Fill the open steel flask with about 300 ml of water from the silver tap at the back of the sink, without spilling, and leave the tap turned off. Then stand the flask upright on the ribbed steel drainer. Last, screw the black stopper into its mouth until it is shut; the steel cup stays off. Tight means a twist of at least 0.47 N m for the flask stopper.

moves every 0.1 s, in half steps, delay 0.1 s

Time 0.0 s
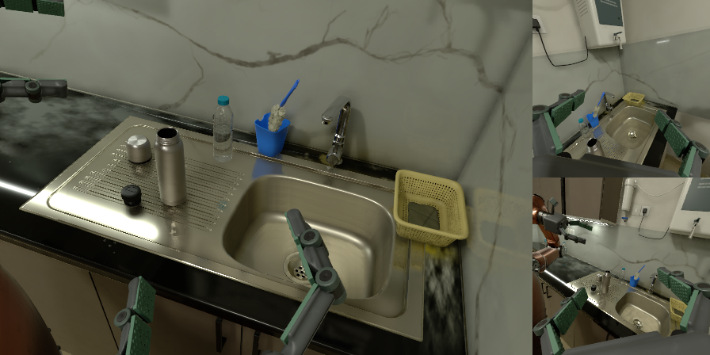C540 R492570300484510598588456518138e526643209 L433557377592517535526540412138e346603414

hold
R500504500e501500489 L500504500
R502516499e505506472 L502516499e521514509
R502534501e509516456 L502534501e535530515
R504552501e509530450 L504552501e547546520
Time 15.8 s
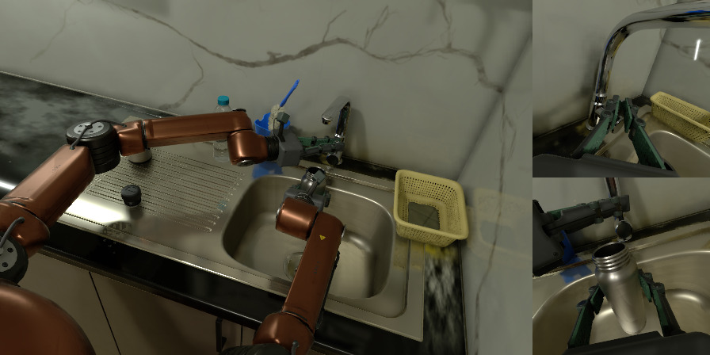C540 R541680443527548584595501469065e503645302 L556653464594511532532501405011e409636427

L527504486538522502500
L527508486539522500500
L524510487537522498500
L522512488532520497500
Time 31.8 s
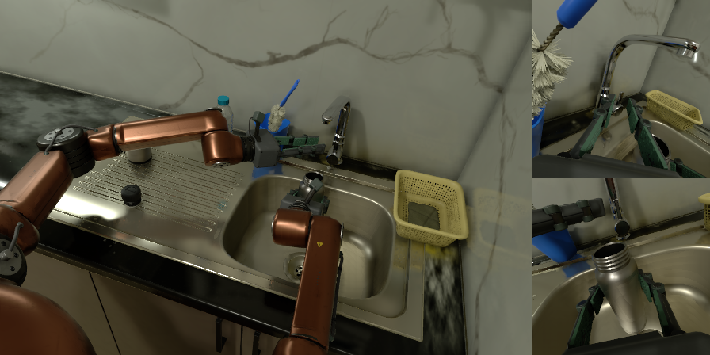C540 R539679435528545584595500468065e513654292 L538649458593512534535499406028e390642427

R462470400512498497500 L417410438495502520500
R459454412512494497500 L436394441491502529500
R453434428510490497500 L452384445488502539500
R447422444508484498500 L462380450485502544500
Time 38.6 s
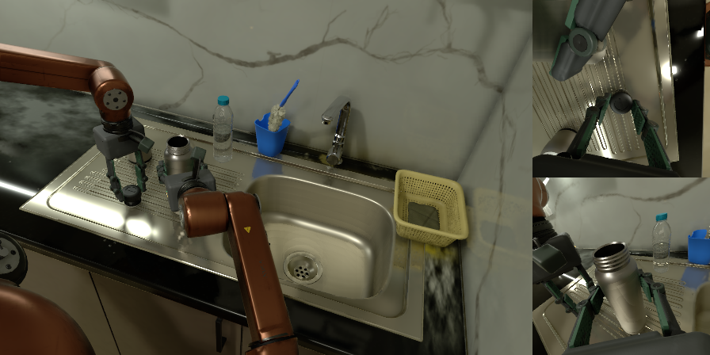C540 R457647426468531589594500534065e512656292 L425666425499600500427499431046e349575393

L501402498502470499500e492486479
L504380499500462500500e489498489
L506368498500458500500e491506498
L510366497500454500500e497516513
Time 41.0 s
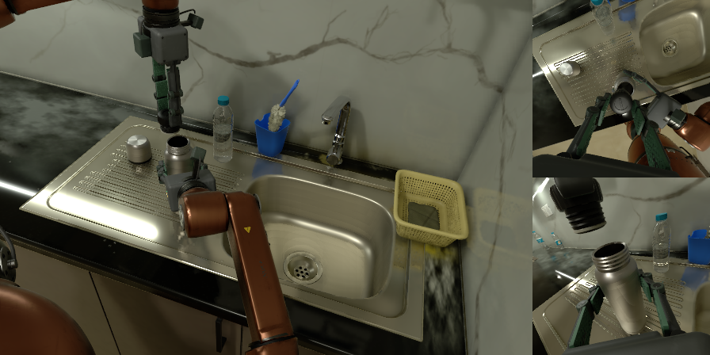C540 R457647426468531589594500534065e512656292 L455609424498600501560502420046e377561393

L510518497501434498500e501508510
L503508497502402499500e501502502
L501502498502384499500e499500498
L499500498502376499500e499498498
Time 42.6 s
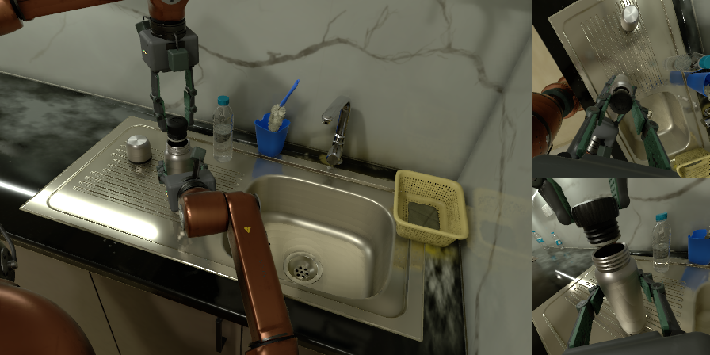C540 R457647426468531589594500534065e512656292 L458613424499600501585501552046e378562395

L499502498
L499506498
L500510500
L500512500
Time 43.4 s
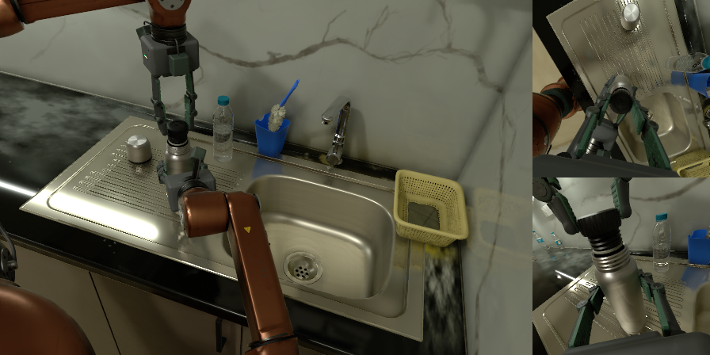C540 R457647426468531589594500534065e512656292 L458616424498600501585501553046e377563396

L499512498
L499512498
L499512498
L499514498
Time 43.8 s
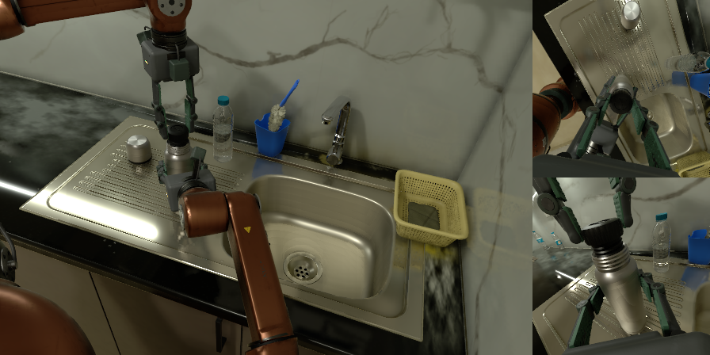C540 R457647426468531589594500534065e512656292 L458618424499600501585501552046e377564397

L499512498
L499510498
hold
R499498498500500500500 L499498498
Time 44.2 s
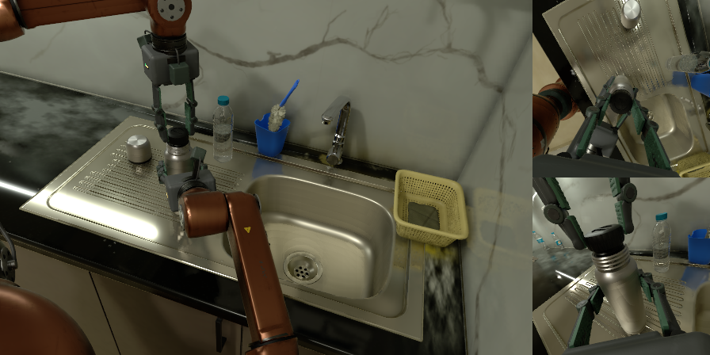C540 R457647426468531589594500534065e512656292 L458620424499600501585500552046e376565397

hold
hold
hold
hold
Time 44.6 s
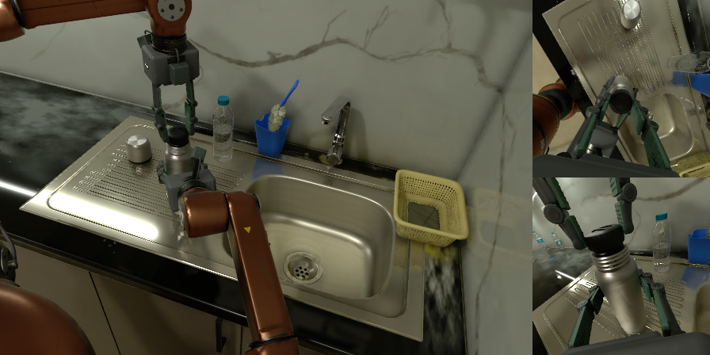C540 R457647426468531589594500534065e512656292 L458620424499600501585501552046e376565397

hold
L499498498498502501500
L499502498498520501500
L499504498498544501500
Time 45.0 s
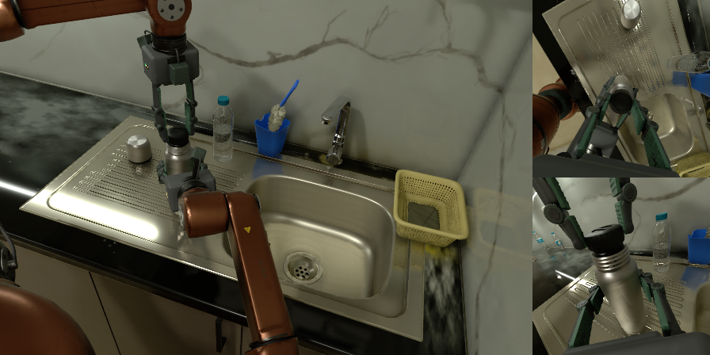C540 R457647426468531589594500534065e512656292 L458620424499600501585501552046e376565397

L499506498498574501500
L499508498498598501500
L499508498498612501500
L499508498496620501500
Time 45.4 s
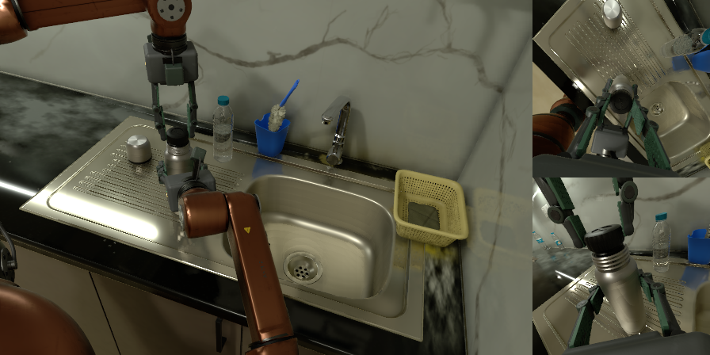C540 R457647425468531589594500534065e512657292 L458620424499600501598501522046e376567399

L500506500496622501500
L498506501496624501500
L498506499496624501500
L498504499498622501500
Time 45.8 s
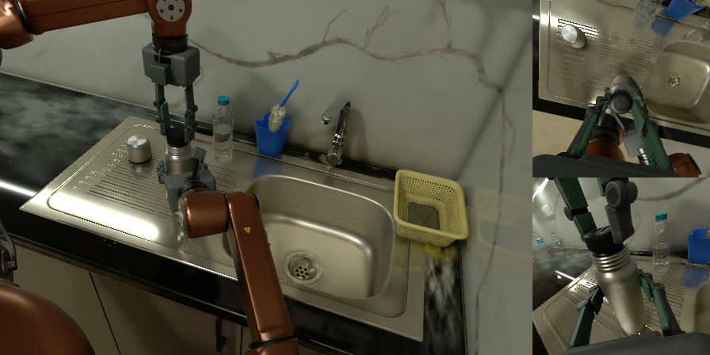C540 R457647425468531589594500534065e512656292 L458620424498600501590502457046e376570403

L498504499498622501500
L499506498498622501500
L500506500496624501500
L498504499496624501500
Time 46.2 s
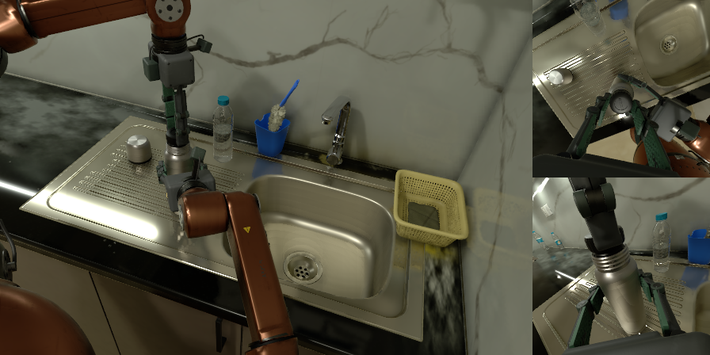C540 R457647425468531589594500534065e512656292 L458620424499600501544502410046e376573405

L498504499496624501500
L498504499498624501500
L498504499498622501500
L500502500498622501500
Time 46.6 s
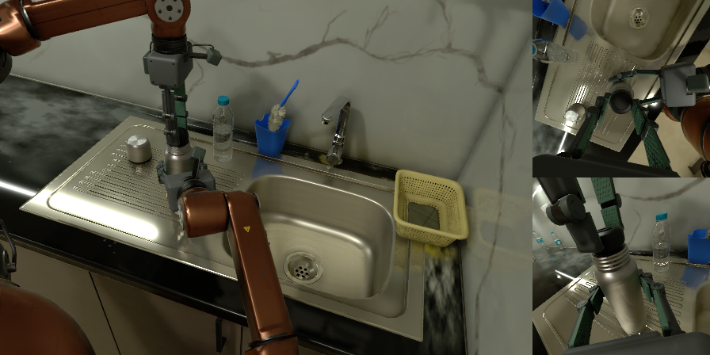C540 R457647426468531589594500534065e512656292 L458620424499600501477501403046e376575406

L500502500496622501500
L498502501496624501500
L498502499498624501500
L498500499498624501500
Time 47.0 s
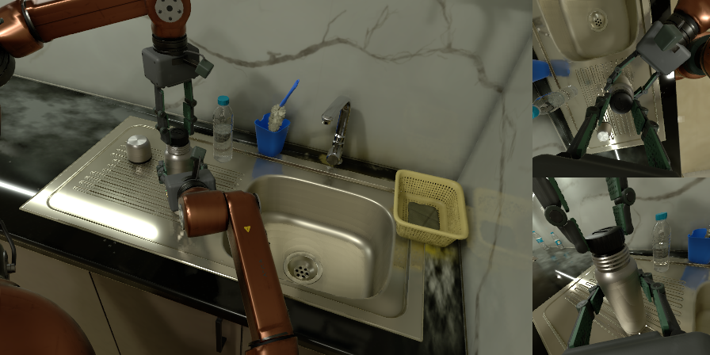C540 R457647426468532589594500534065e512656292 L458620424499600501421499438046e376577407

L499500498498622501500
L500500500499622502500
L500500500499622502500
L500498500498622501500
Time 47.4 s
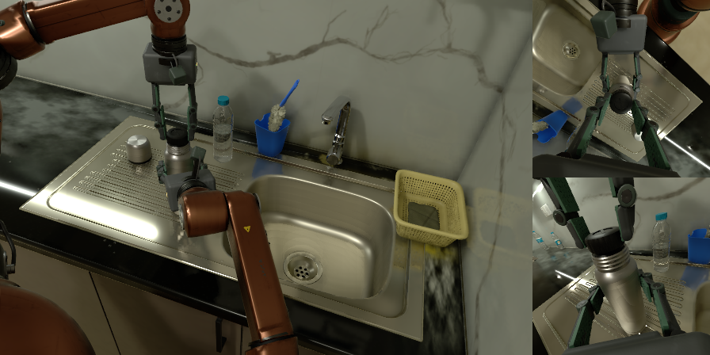C540 R457647426468532589594500534065e512656292 L458621424499600501400499502046e376578408

L499498498498622501500
L499498498498598501500
L499498498498562501500
hold
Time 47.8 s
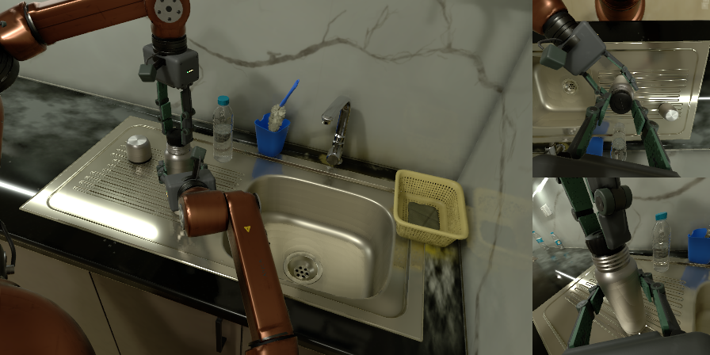C540 R457647426468532589594501534065e512656292 L458621424499600501422499562046e376579409

L499496498500510500500
hold
hold
L499498498500500500512
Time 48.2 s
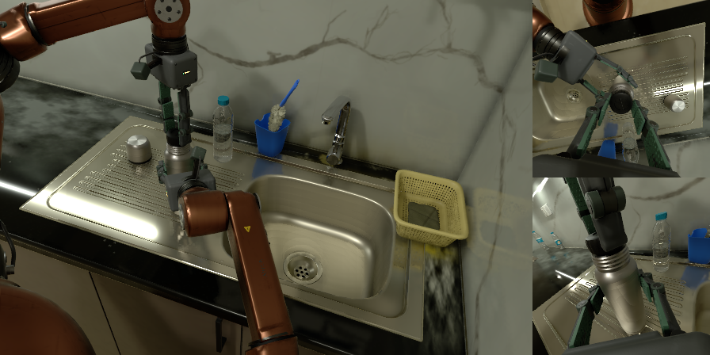C540 R457647426468532589594501534065e512656292 L458621424499600500430499572046e376579409

hold
hold
hold
hold
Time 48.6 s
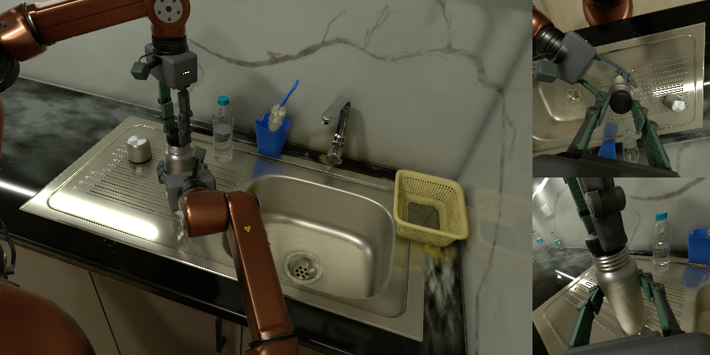C540 R457647426468532589594501534065e512656292 L458621424499600501430499572046e376579409

hold
L499498498
hold
L499498498500496500500
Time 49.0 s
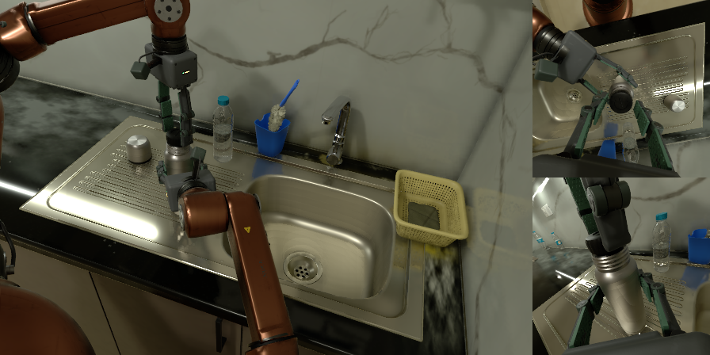C540 R457647425468531589594500534065e512656292 L458621424499600500430499572059e376579409

L499498498500484500500
L499496498502462499500
L499498498502426499500
L499498498502394499500
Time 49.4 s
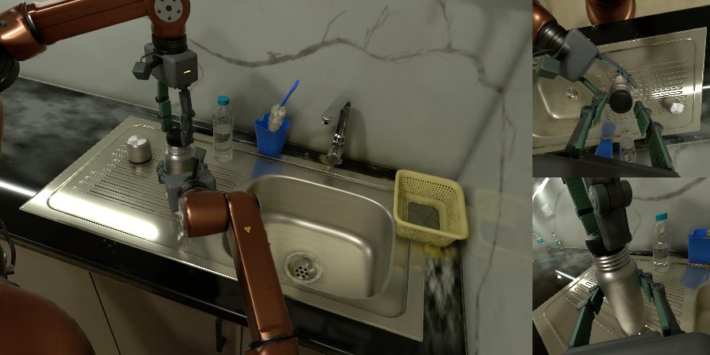C540 R457647426468531589594500534065e512656292 L458620424499600500425499566059e376579409

L499498498502372499500
L499498498502362499500
L499498498502358499500e501492496
L499498498502358499500
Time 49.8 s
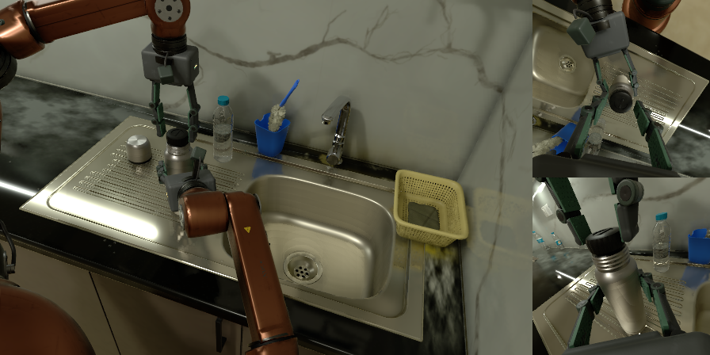C540 R457647426468531589594500534065e512656292 L458620424498600501400498509059e376577408

L500498500502358499500
L500500500504358499500
L501498498504358499500
L499498498504358499500
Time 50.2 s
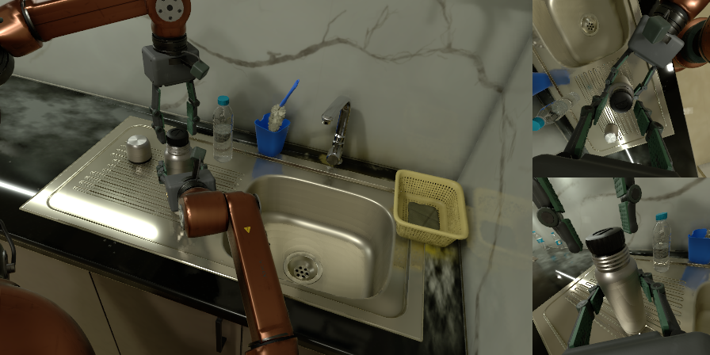C540 R457647426468531589594500534065e512656292 L458620424498600500424499435059e376576407

L499498498502358499500
L499498498502358499500
L499500498502358499500e499486488
L499498498504358499500
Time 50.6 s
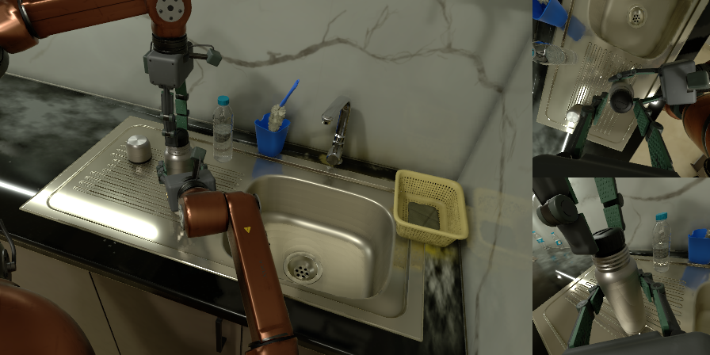C540 R457647426468531589594500534065e512656292 L458620424498600501492500400059e376573405

L500500500504358499500
L500498500504358499500
L499498498502358499500
L499498498502358499500
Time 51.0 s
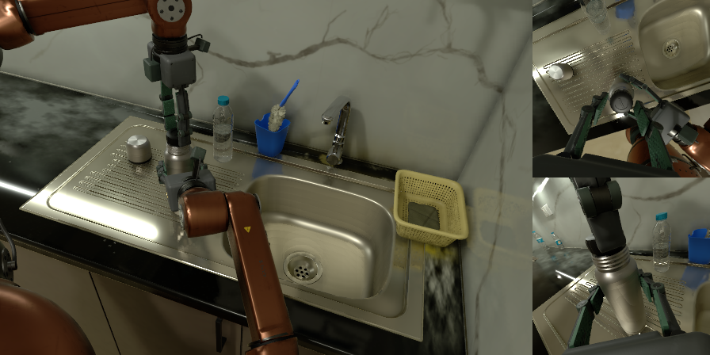C540 R457647426468531589594500534065e512656292 L458620424498600501566502424059e376570402

L499498498502356499500
L499498498504356499500e502476477
L499498498504358499500e500486485
L499500498504358499500e498498499
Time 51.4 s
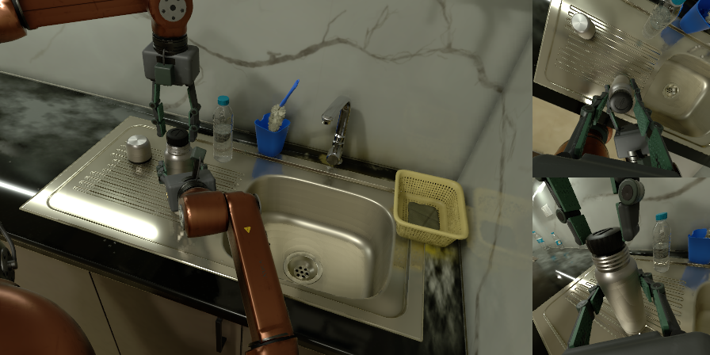C540 R457647426468531589594500534065e512656292 L458620424498600500600502494059e377565397

L499500498502358499500e499498498
L499500498502358499500e499502502
L499498498502358499500e499500498
L500498500502368499500e499502502
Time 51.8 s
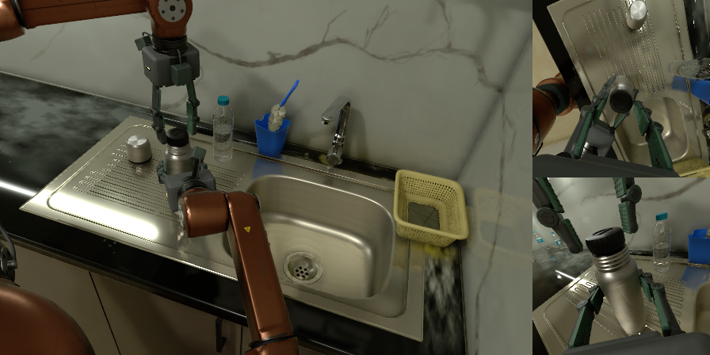C540 R457647426468531589594500534065e512656292 L458620424498600501574501567059e376564397

L500498500502406499500
L499498498502448499500
hold
hold
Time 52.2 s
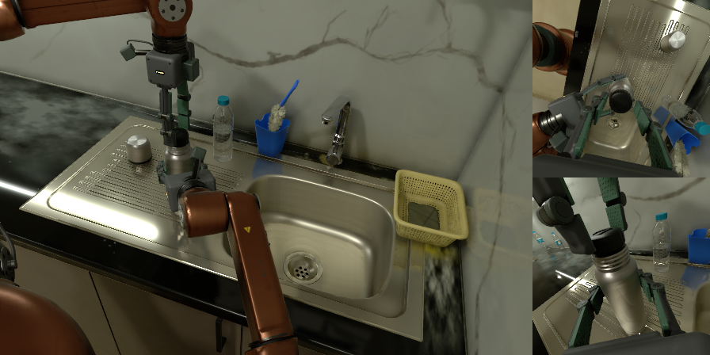C540 R457647426468531589594500534065e512656292 L458620424498600501525500597059e376564397

hold
L499498498500500500471
hold
hold
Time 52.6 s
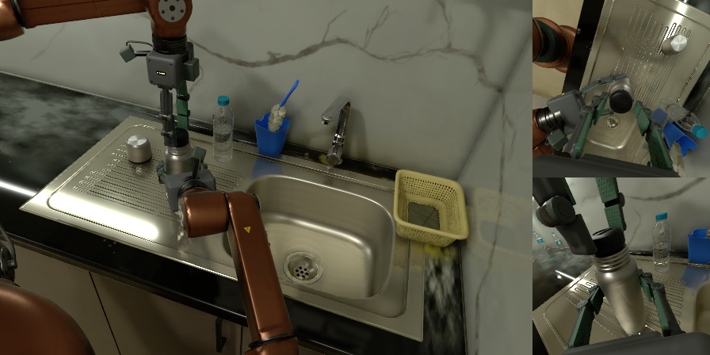C540 R457647426468531589594500534065e512656292 L458620424498600501522500597058e376564397

hold
hold
L500500500
L500502500
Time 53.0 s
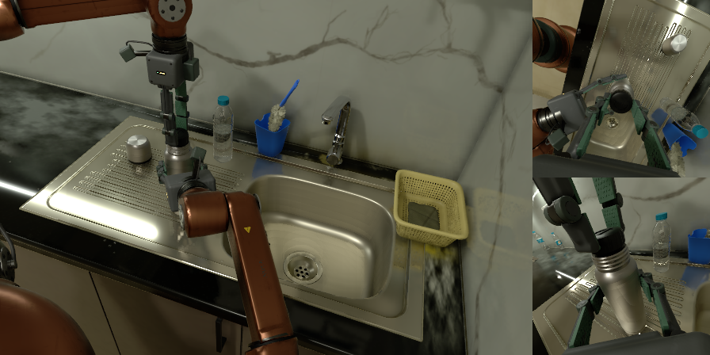C540 R457647426468531589594500534065e512656292 L458620424498600501522500597047e376564397

L500504500
L499506498
hold
L499504498
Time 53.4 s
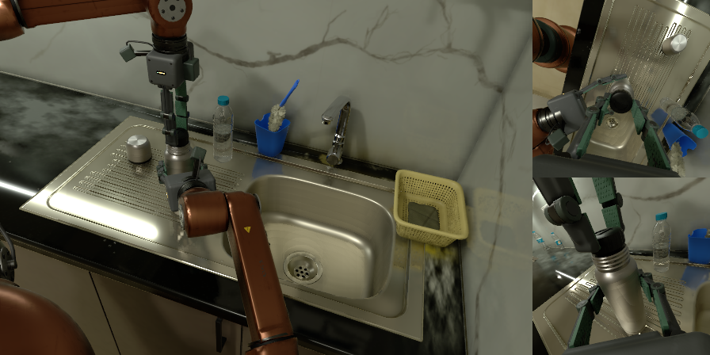C540 R457647426468531589594500534065e512656292 L458620424498600501522500597047e376564397

L500504500500514500500
L500504500498536501500
L500504500498564501500
L499504498498590501500
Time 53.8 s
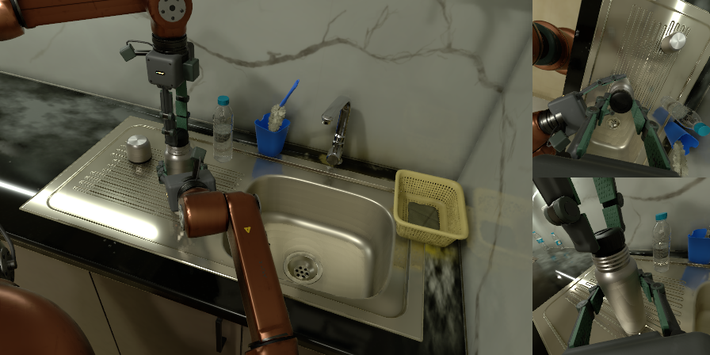C540 R457647426468531589594500534065e512656292 L458620424498600501529500596047e376564397

L499504498498606501500
L499504498498614501500
L499504498498618501500
L499504498498618501500
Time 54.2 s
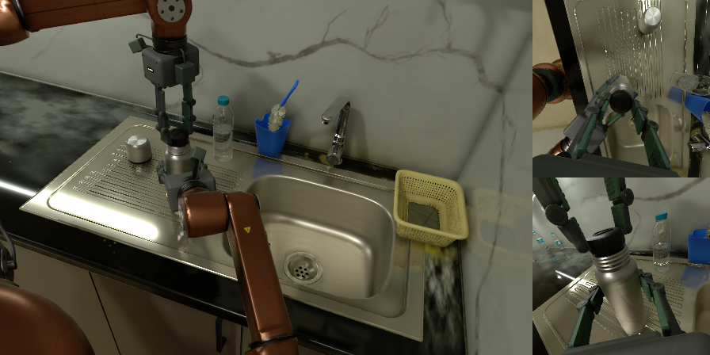C540 R457647425468531589594500534065e512656292 L458620424498600501573501569047e376568400

L499504498498620501500
L499504498498620501500
L499504498496620501500
L499506498496620501500
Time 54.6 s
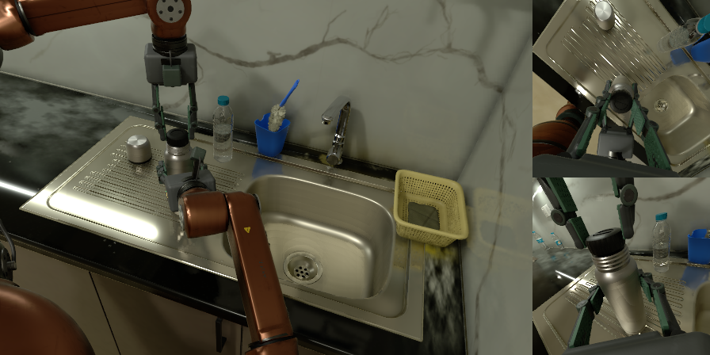C540 R457647425468531589594500534065e512656292 L458620424498600501599501510047e376571403

L499506498496620501500
L499506498498620501500
L499506498498618501500
L498506499496618501500
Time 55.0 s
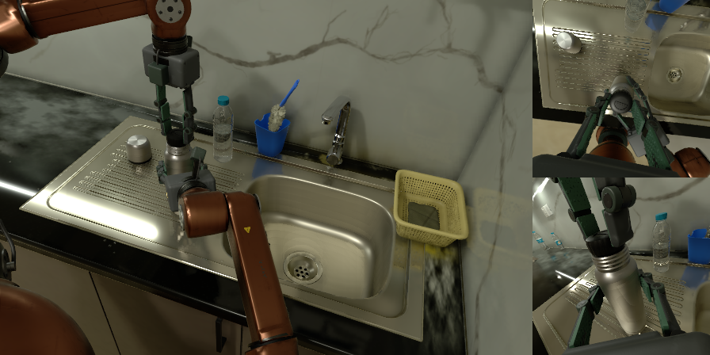C540 R457647425468531589594500534065e512656292 L458621424498600501585502447047e376573405

L498506499496618501500
L498504501496620501500
L499506498498620501500
L499504498498620501500
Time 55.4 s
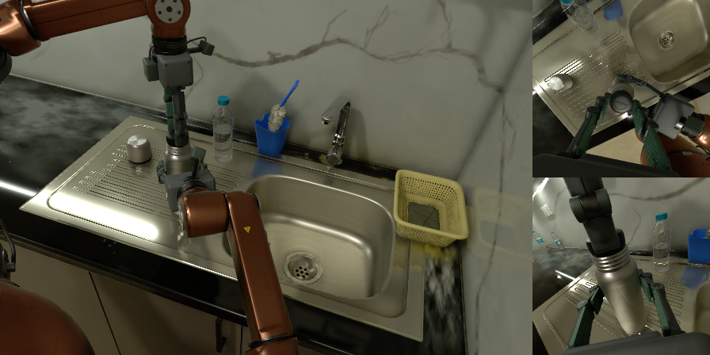C540 R457647426468531589594500534065e512656292 L458621424499600501536501407047e376575407

L499504498499620502500
L498504499498620501500
L498504501498620501500
L498504501498618501500
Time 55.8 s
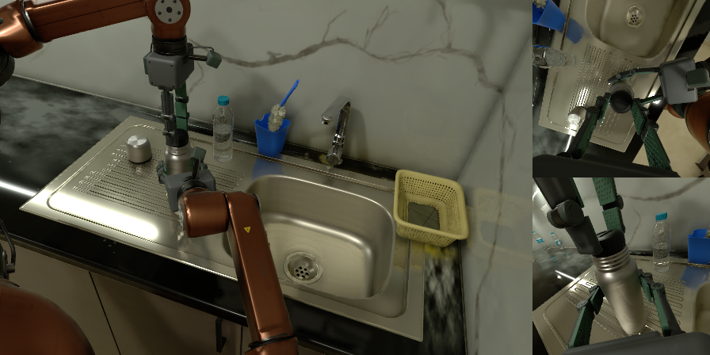C540 R457647426468531589594500534065e512656292 L458621424499600501471501404047e376577408

L500502500499618502500
L499502498499618502500
L499502498499620502500
L498500499498618501500
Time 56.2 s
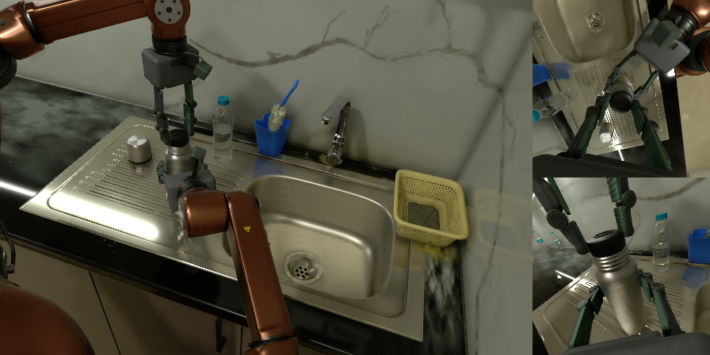C540 R457647426468531589594501534065e512656292 L458621424499600501419499441047e376578408

L498500501498610501500
L500500500498598501500
L500500500499582502500
L499500498501570502500
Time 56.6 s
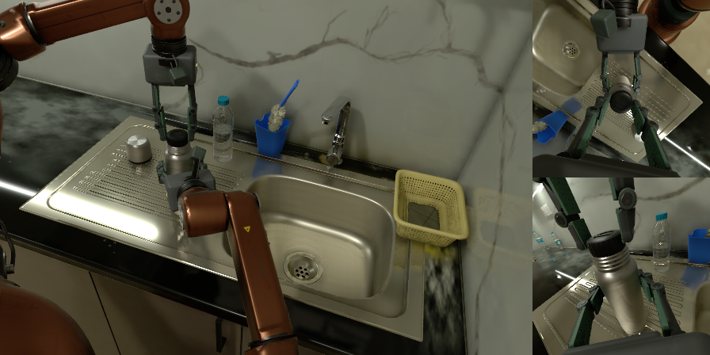C540 R457647426468532589594500534065e512656292 L458621424499600500400499500047e376579409

L499500498500560500500
L499498498500550500500
L499498498500536500500
L499500498501524502500
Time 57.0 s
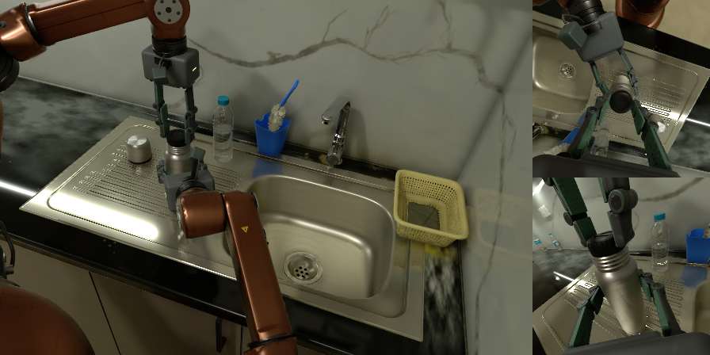C540 R457647426469531590595501532065e512656292 L458621424499600500405499533047e376579409

L499500498501518502500
L499500498501516502500
L499498498501516502500
L499498498501514502500
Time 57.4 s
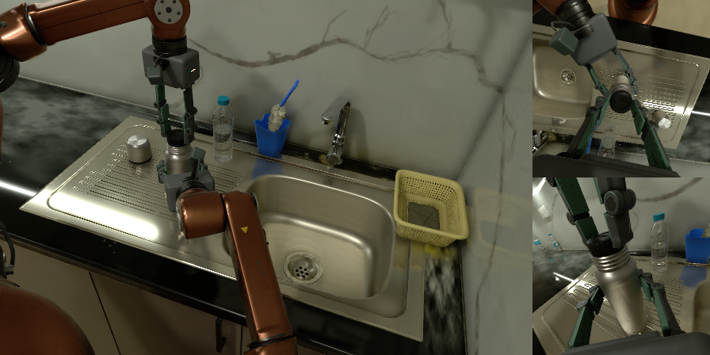C540 R457647426470531590595501532065e512656292 L458621424499600501409499541047e376579409

L499498496500512500500
hold
hold
L499498498
